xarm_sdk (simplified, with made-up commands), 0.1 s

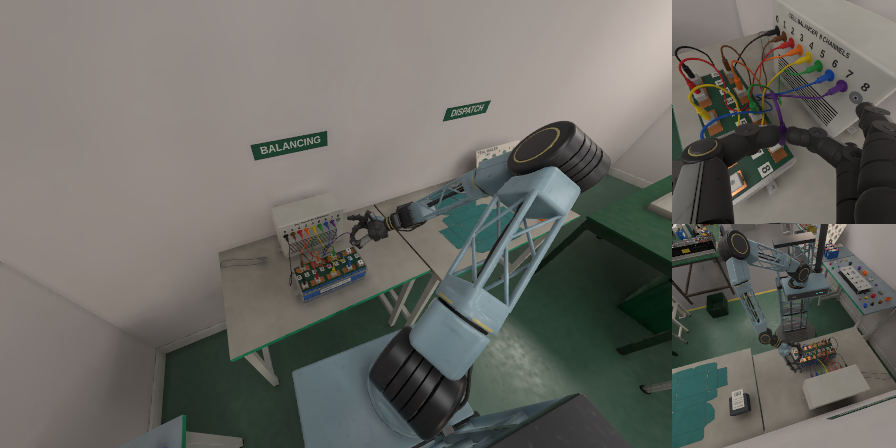R 636 -113 198, 40 71 -58, 87 -49 0, 4, tips 0 -16 158, 30 97 176, 0 11 160, -30 95 176. Camera 17 176 956, 67 -23 -71, -33 -94 0
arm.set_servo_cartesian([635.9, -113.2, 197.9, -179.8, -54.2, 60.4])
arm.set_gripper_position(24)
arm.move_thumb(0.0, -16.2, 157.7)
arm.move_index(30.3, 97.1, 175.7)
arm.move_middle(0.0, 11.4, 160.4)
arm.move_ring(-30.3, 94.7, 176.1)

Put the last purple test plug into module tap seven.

arm.set_servo_cartesian([628.8, -102.5, 199.1, -175.5, -63.1, 55.5])
arm.set_gripper_position(0)
arm.move_thumb(0.0, 1.3, 146.2)
arm.move_index(30.3, 96.7, 175.9)
arm.move_middle(0.0, -17.5, 138.3)
arm.move_ring(-30.3, 95.4, 175.9)
